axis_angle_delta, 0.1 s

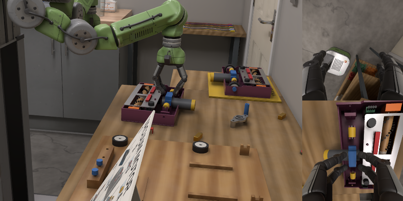R 498 -5 76, 1 -2 -100, -100 7 -1, 26, tips 19 -21 146, 18 21 146, -18 21 146, -18 -21 146. L 90 529 85, 0 0 -100, 92 39 0, 126, tips 18 74 147, 18 -74 147, -18 -74 147, -18 74 147. Base. Camera 557 -1329 524, -9 93 -35, 99 11 4

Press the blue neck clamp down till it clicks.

right position: 0.0 0.0 0.2; rotation: 0.89 0.45 -0.06 0.3; gripper: 2.6; thumb: 0.0 0.1 0.0; index: 0.0 0.0 0.0; middle: 0.0 -0.1 0.0; ring: 0.0 0.0 0.0
left position: 0.0 0.0 0.0; rotation: -0.74 -0.57 -0.36 0.1
base: 0.0 0.0 0.0
